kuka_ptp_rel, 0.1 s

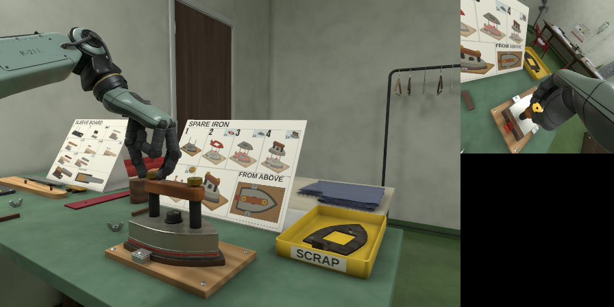R joints -7 16 94 -36 -98 68, 620 -53 1005, 1 0 -100, 33 -94 0, 16, tips 13 38 147, 32 70 149, 7 75 150, -13 51 67. Torso joints 823. Base. Camera 165 -450 1108, 89 44 -12, 44 -90 0

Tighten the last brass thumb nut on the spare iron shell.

PTP_REL {A1 -0.02, A2 0.07, A3 -0.16, A4 -0.01, A5 0.03, A6 0.04}
GRIP(0.9)
SET_thumb({thumb_x 1.6, thumb_y 0.5, thumb_z -0.1})
